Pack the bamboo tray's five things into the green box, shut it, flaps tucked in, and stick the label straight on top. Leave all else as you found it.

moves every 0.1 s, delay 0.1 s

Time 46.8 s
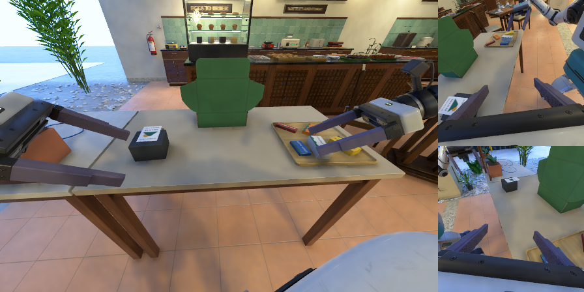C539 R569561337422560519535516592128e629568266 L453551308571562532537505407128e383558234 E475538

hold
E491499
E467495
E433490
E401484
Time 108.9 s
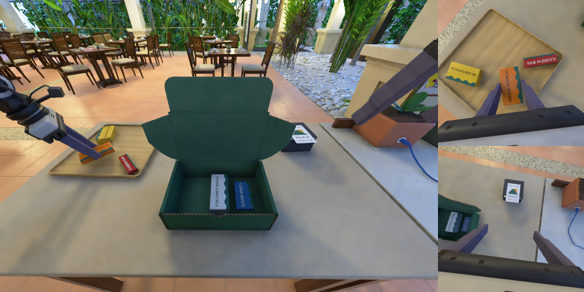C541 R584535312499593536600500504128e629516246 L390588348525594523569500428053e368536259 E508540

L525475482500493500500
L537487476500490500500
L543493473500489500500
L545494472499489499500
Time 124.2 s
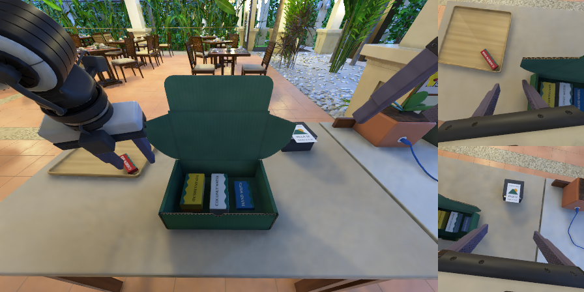C541 R584534312498593536600500504128e629515246 L447568316491594534596499530063e381518276 E508540

L447501508498487500500e480517471
L453503512499487500500e487512478
L461505518499487501496
L476510526498487501500
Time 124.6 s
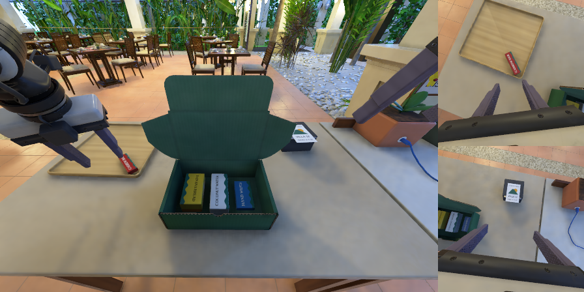C541 R584534312499593536600500504128e629515246 L424568320486595529588498548063e372526264 E508540

L490514535498486500491
L501517543499486500500
L507518544500488500500
L507512528500493500500
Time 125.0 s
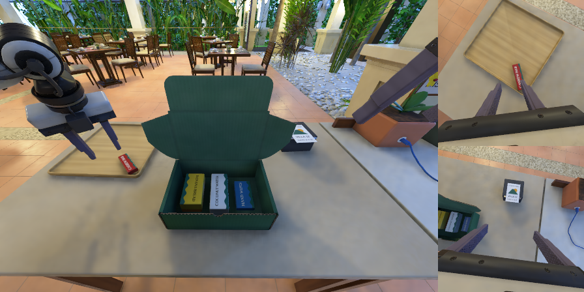C541 R584534312499593536600500504128e629515246 L418574334481596522576500565054e375525271 E508540

L504504510
hold
hold
hold
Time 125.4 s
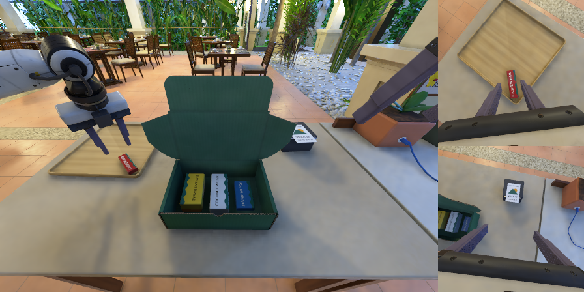C541 R584534312499593536600500504128e629515246 L419577341480596520571500570054e379524276 E508540

hold
L501517500
L501533500e498507499
L500535500
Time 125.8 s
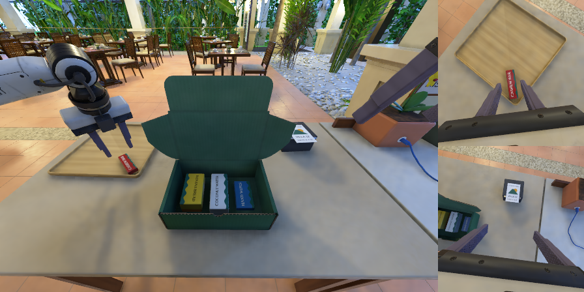C541 R584534312499593536600500504128e629515246 L420582341480596520572500570054e379525276 E508540

L500528500
L500523499
L500519500
L501511500
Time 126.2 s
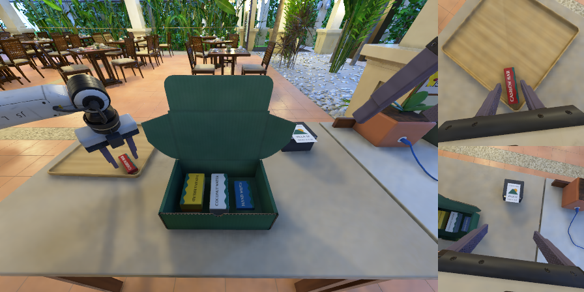C541 R584534312499593536600500504128e629515246 L420594341480596520572500570054e378528276 E508540

L500504500
L500500500
L500500500500500500471
hold
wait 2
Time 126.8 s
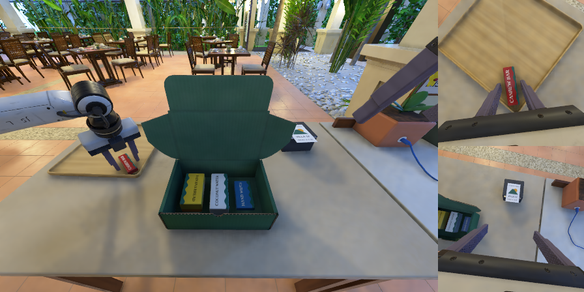C541 R584534312499593536600500504128e629515246 L420596341480596521572500570054e378529276 E508540

hold
hold
hold
hold
L500484500500500500493
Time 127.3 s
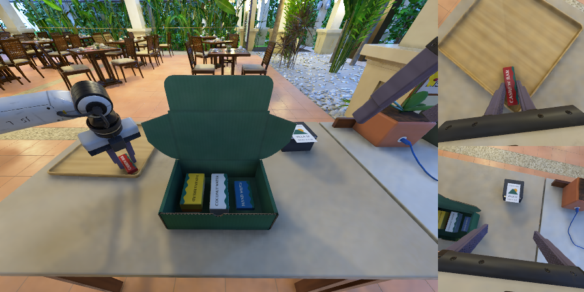C541 R584534312499593536600500504128e629515246 L420596341480596521572500570031e378529276 E508540

L500468499
L503459494500501500500
L506459487500503500500
L512465474500506501500e496488491
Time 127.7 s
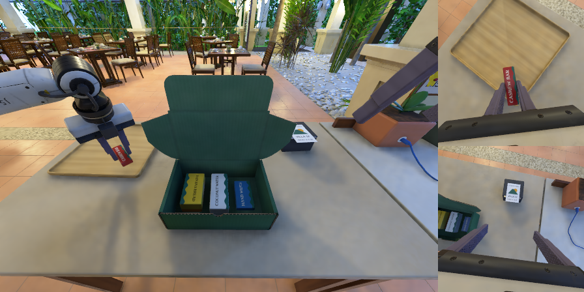C541 R584534312499593536600500504128e629515246 L421582339480596521573500569031e378526275 E508540

L517473462500509501500
L519477456499511500500
L519479456499511500500
L522481460499511500500
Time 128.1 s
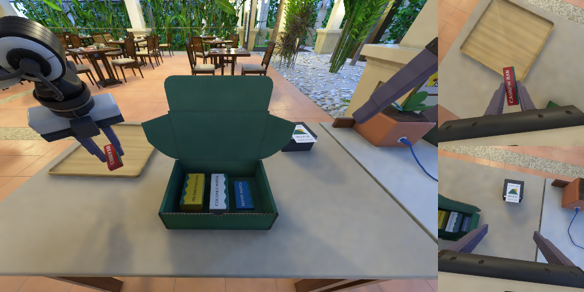C541 R584534312499593536600500504128e629515246 L428570323483595525582500558031e376523271 E508540

L527483465498511500500
L532488472498511500500
L537493480499511500500e516480515
L544498489499511499500e523478521
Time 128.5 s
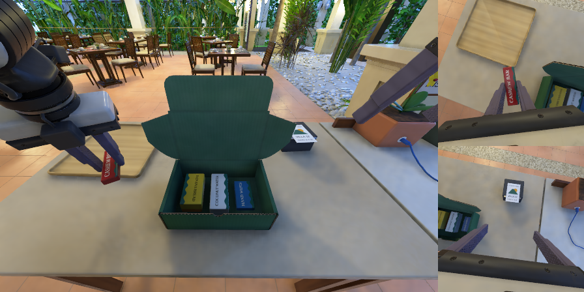C541 R584534312499593536600500504128e629515246 L440564309486595527590501543031e378518272 E508540

L549502496499511499500e530479527
L553506500499511499500
L554507503500511499500
L555507505500511499500
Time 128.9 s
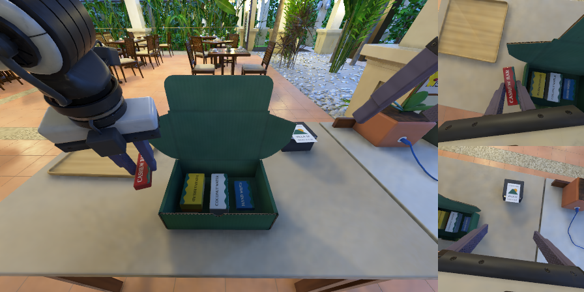C541 R584534312499593536600500504128e629515246 L461565307491596528596501528031e391509283 E508540

L555507505500511499500
L555508505500511499500e545492522
L555507504501512498500e545494518
L555507504501512498500e545497516
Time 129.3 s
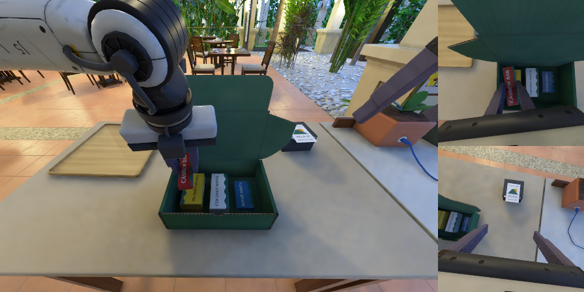C541 R584534312499593536600500504128e629515246 L485568309495596528599501512031e411504295 E508540

L552507505500510499500
L532505503500506499500
L511502502
L501500501
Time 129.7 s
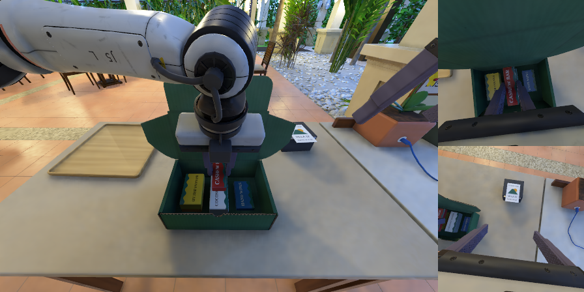C541 R584534312499593536600500504128e629515246 L502570310499596529600501500031e428504301 E508540

hold
L500502500
L499515500
L499529500
